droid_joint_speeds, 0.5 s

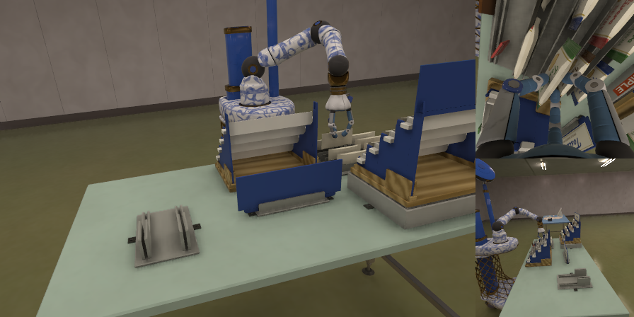R joints -70 64 -70 103 69 63 -24, 507 183 107, 7 0 -100, 100 -2 7, 25, tips 0 -19 147, 18 11 147, -19 12 148. Torso joints 522. Base. Camera 1552 -500 492, -90 24 -36, 28 96 -7

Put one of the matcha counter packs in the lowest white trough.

[-0.10, -0.27, -0.32, -0.11, -0.34, 0.31, 0.14, 0.92, 0.000, 0.000, 0.000, 0.000, 0.000, 0.000, 0.000, 0.000, 0.000, -0.003, 0.000, 0.000, 0.000]
